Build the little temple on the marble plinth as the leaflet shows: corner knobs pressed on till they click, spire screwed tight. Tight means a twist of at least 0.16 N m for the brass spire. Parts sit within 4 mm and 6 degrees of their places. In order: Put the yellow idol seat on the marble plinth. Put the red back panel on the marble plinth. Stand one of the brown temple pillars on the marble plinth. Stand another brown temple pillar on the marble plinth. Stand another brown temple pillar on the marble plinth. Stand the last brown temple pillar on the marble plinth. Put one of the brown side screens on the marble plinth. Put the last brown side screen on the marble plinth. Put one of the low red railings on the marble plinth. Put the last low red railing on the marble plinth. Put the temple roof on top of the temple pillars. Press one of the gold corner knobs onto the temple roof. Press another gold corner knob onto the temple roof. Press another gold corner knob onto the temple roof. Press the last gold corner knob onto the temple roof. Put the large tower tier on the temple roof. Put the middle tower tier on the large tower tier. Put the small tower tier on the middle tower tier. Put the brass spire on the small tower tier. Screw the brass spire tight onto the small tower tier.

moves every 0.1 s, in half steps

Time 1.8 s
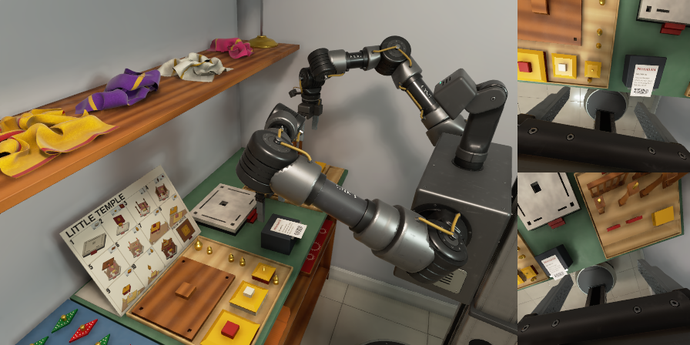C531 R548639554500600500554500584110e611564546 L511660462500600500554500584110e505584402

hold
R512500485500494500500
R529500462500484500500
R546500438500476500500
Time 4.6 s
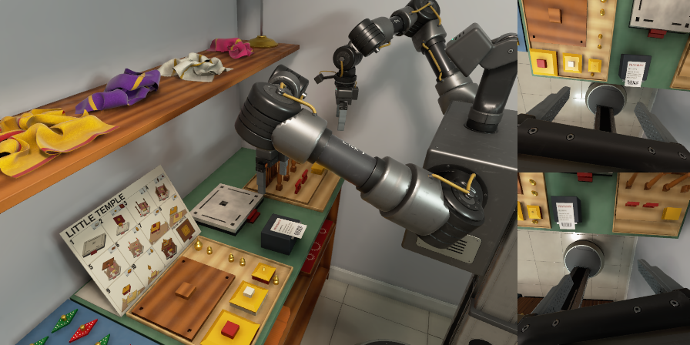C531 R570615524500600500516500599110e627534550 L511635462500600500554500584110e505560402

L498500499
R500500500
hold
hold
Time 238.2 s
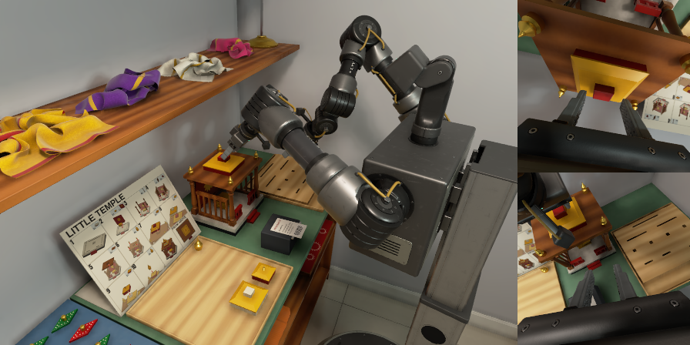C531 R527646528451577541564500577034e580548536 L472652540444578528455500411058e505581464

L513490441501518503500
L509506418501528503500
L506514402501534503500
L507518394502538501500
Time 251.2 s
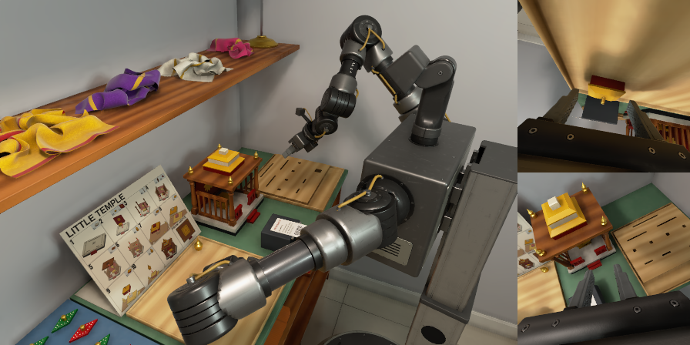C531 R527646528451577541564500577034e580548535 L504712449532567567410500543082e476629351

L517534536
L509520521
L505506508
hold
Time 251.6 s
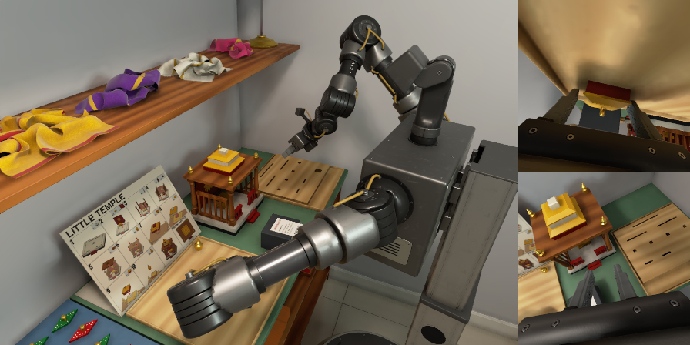C531 R527646528451577541564500577034e580548536 L506716454532567567410500543082e474633357

L500500500500498500460
L500500500500498500460e497492503
L500500500500500500460e496492505
L500498500500500500460e499498504
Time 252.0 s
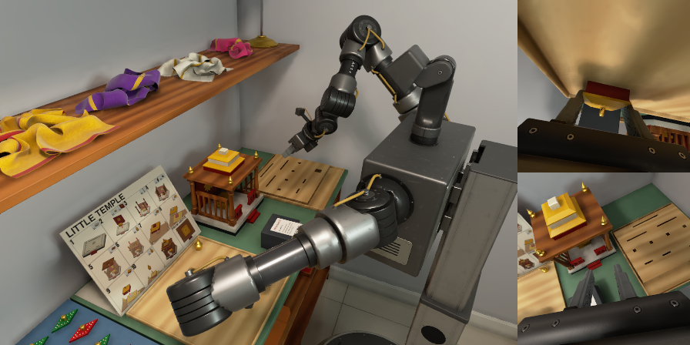C531 R527646528451577541564500577034e580547536 L506716454532567567409500542062e474632357

L500500500500500500490
L500500500500500500490
L500500500500500500490
hold
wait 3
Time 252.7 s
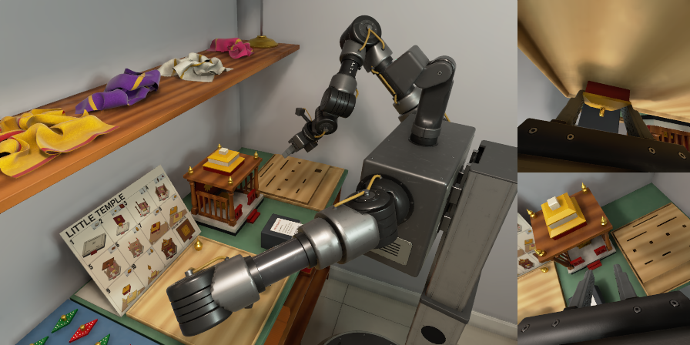C531 R527646528451577541564500577034e580548536 L506716454532567567409500542061e474633357

L499470502500498500500
L500440506500492500500
L493418525500480500500
L488408545500468500500
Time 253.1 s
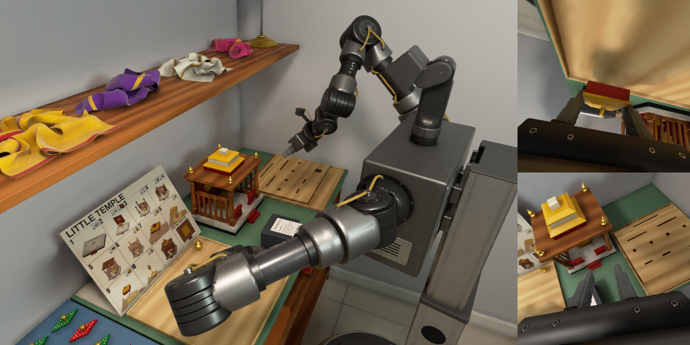C531 R527646528451577541564500577034e580548536 L505704457525567570406500533061e474628355

L483406562500462500500
L481410574500460500500e472460558
L481414580500460500500
L480414582500460500500
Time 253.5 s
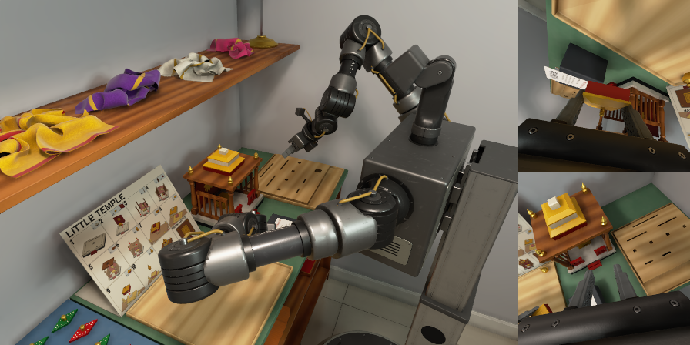C531 R527646528451577541564500577034e580547535 L501686472504567574400501505061e469620365

L480418582500460500500
L478420582500460500500
L476420583499458502500e499374658
L476420583499458502500e522356664
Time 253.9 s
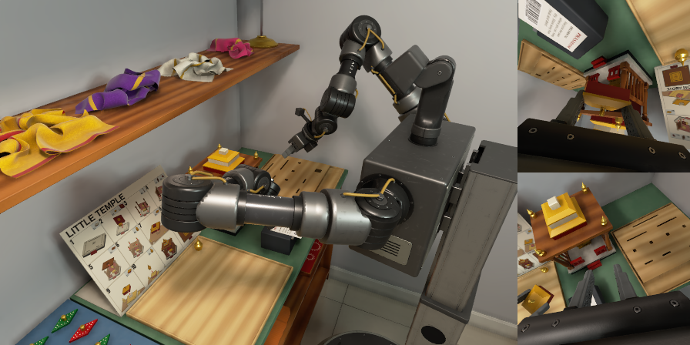C531 R527646528451577541564500576034e580548535 L496669489483567573403501477061e465602392

L476422583499458502500e547352656
L474424582500458500500e570362645
L470428581498458499500
L465432583497458501500
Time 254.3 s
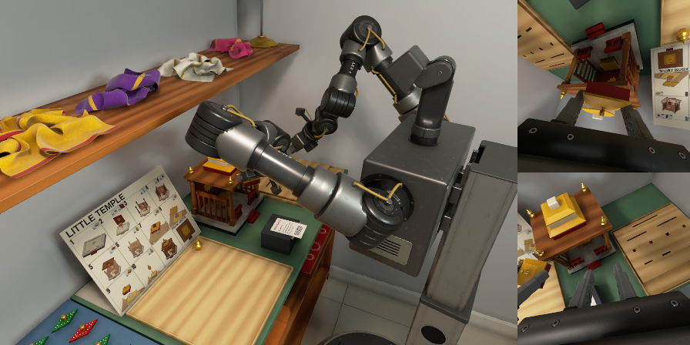C531 R527646528451577541564500576034e580548535 L492656504466567566411501454061e477575421

L458440585499458502500
L454450585500458500500
L447460587500458500500
L441470589500460500500
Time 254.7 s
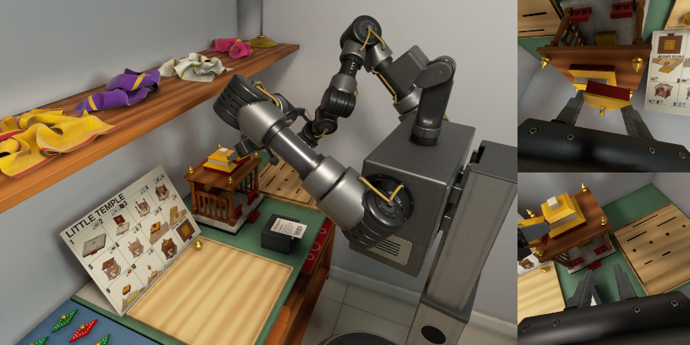C531 R527646528451577541564500577034e580548535 L481644524446567551431500428061e491567440

L436482592500460500500e561520595
L437494590500460500500e566534599
L444506577500464500500
L456514561500472500500
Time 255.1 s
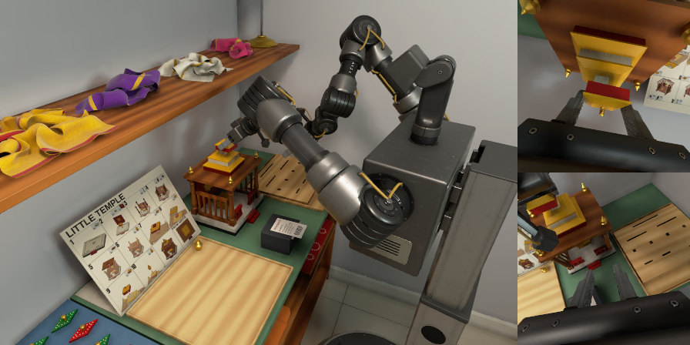C531 R527646528451577541564500577034e580547535 L469643541435567535452500412061e503573459

L473512533500484500500
hold
hold
L499502497
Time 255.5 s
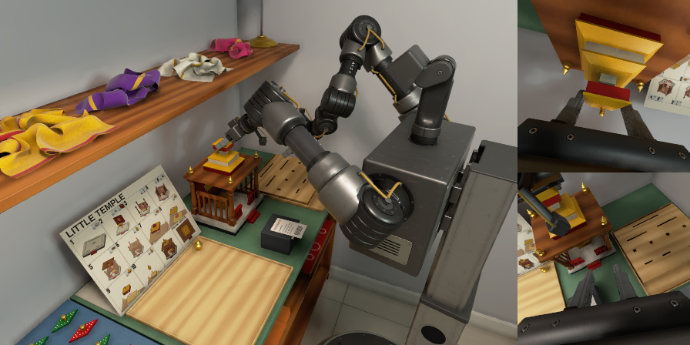C531 R527646528451577541564500577034e580547535 L467644544433567533456500410061e507578464

L500502500500500500500
L499504502
L499506502
L497510501
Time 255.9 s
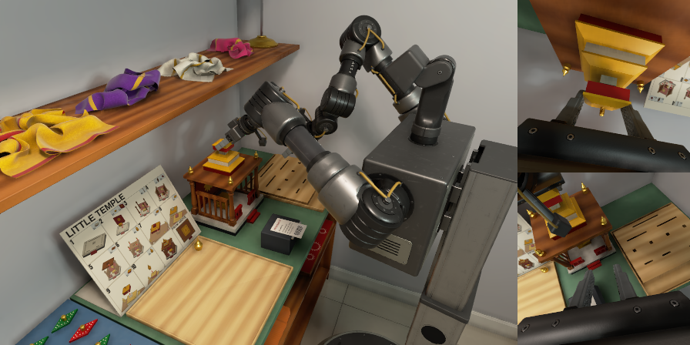C531 R527646528451577541564500577034e580547536 L467644544433567532457500410061e507578465

L500516500
L500522500
L500528500
L500526500
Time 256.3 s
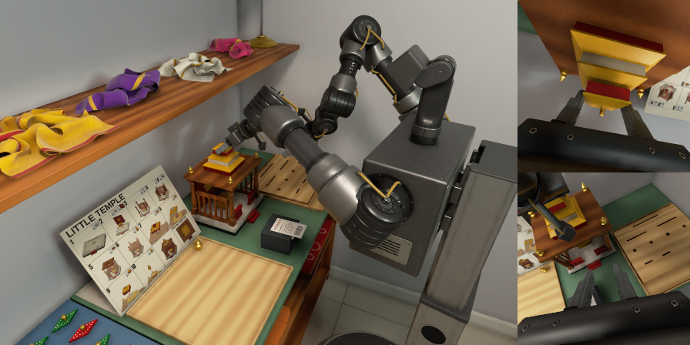C531 R527646528451577541564500577034e580547536 L466650544433567532457500410061e507581465

hold
hold
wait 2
L502506501500500500521
hold
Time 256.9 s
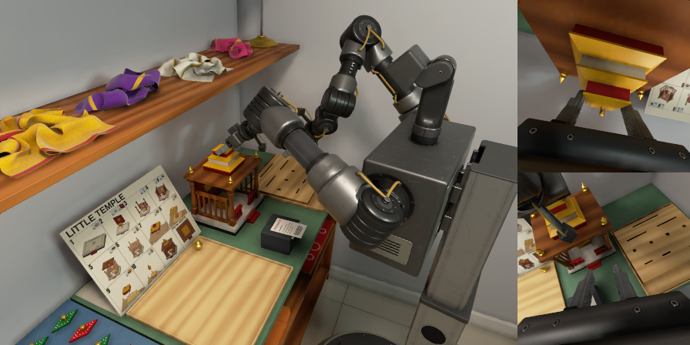C531 R527646528451577541564500577034e580547536 L466650544433566533457500410061e506582466

hold
L500504500
hold
L500498500
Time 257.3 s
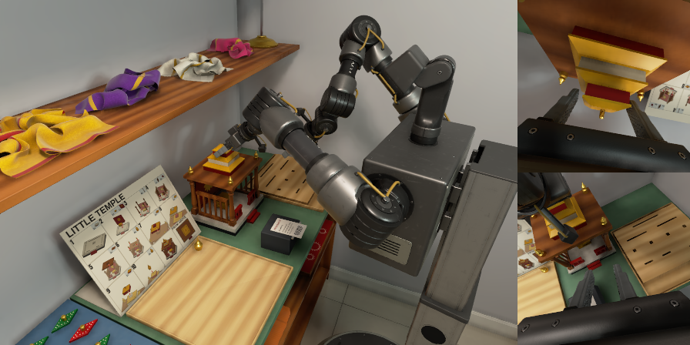C531 R527646528451577541564500577034e580548536 L466651544433567533457500410082e506582466

hold
hold
hold
L518482492
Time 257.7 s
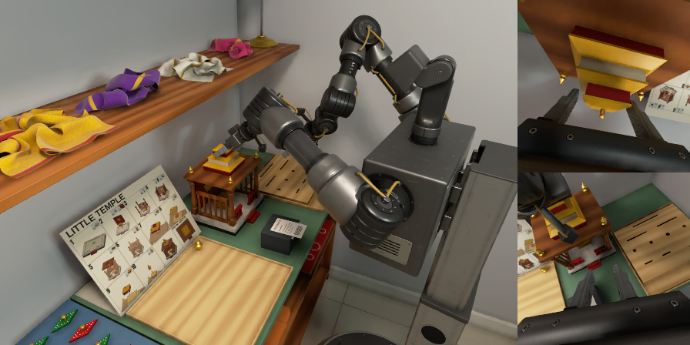C531 R527646528451577541564500577034e580547536 L467651544433567532457500410082e506582466

L535464481
L539458476
L533466474
L516480461
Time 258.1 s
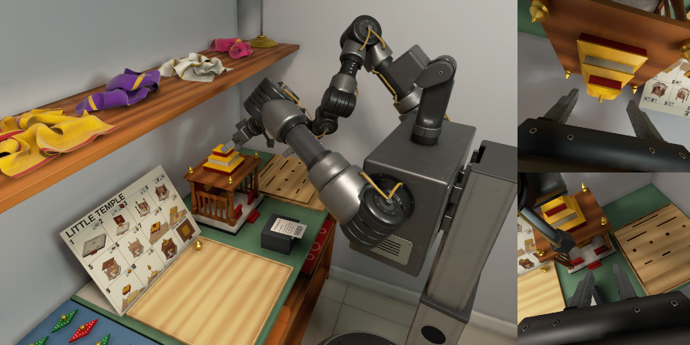C531 R527646528451577541564500577034e580547536 L474643539433566533456500410082e507575463

L499494444e479468465
L484506422e473460452
L476512404e465460440
L471518395499500502500
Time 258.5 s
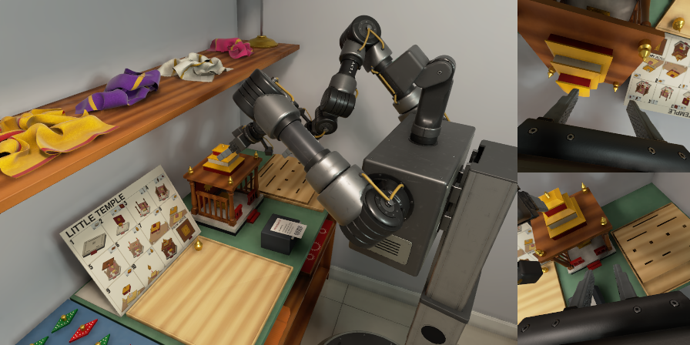C531 R527646528451577541564500577034e580548536 L471644523433566533456500410082e501568453

L470524397499498502468
L468534403
L469548410501500503500
L470564419
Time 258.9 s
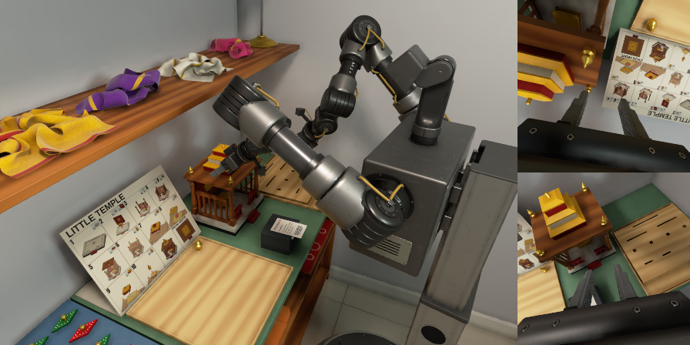C531 R527646528451577541564500577034e580547536 L465652503431564533456500410050e491568440

L473576428501500503500e460540475
L477586447500500504500
L480594456502500505500
L481598465502500505500
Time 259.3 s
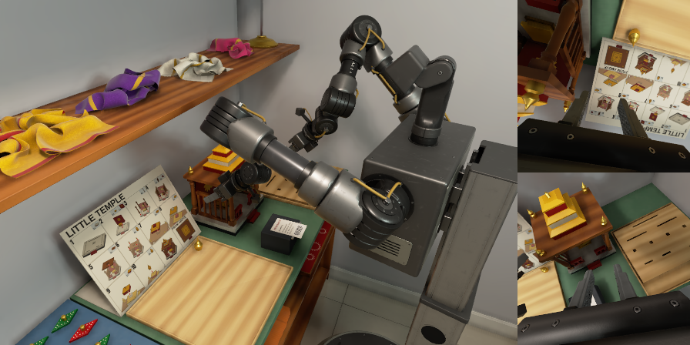C531 R527646528451577541564500577034e580548536 L460670492429562534456500410050e483579438

L482600468502500505500
L483600470502500505500
L483602470504500506500e467610490
L484604475502500505500e462624465
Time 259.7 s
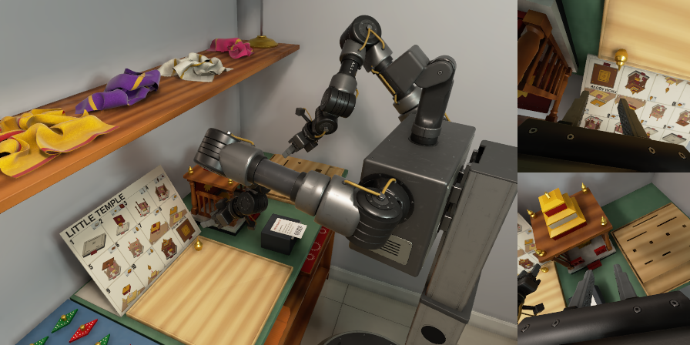C531 R527646528451577541564500577034e580547536 L456691486427559535457500410050e477598438

L487602478e462630441
L489588479501500503500e468612437
L490568481e480580444
L495536490e492540465
